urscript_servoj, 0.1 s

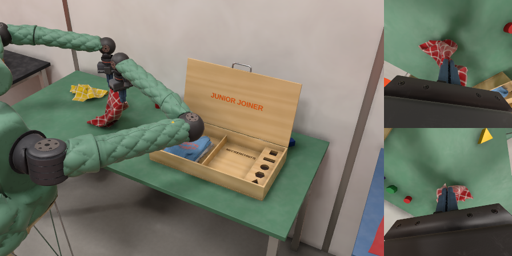R joints 84 31 -74 109 87 -98 7, 714 -11 205, 3 9 -100, -94 35 0, 2. L joints 111 37 -112 97 110 -80 -94, 803 146 205, -8 -4 -100, 52 -85 -1, 2. Torso joints 601. Base. Camera -533 -1178 1172, 70 43 -56, 52 -85 0
servoj([1.4579, 0.5489, -1.2991, 1.9072, 1.5272, -1.7094, 0.1244]) # right
rq_move(251) # right
servoj([1.9400, 0.6441, -1.9522, 1.6947, 1.9256, -1.3951, -1.6371]) # left
rq_move(249) # left
set_torso([0.601])
set_base([0.000, 0.000, 0.0000])

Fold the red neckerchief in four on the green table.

servoj([1.4879, 0.5466, -1.2907, 1.8757, 1.5536, -1.7433, 0.0486]) # right
rq_move(245) # right
servoj([1.9792, 0.6643, -1.9631, 1.6983, 1.9419, -1.3993, -1.5183]) # left
rq_move(244) # left
set_base([0.000, 0.000, 0.0003])
